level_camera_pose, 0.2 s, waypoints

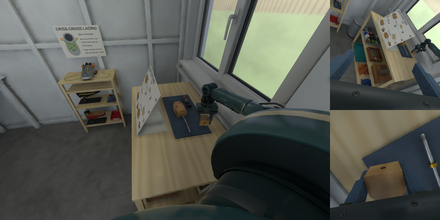R 231 531 542, 3 99 -10, -100 3 7, 56. L -557 229 40, 40 33 86, 87 -43 -24, 110. Base. Head -39 39. Camera 1363, 0 63 78, 100 0 0
R558633386503599490400503507056 L361557260540533586587457476110 B500500500 E500500

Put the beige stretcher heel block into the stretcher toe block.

R554631385504600493411506545047
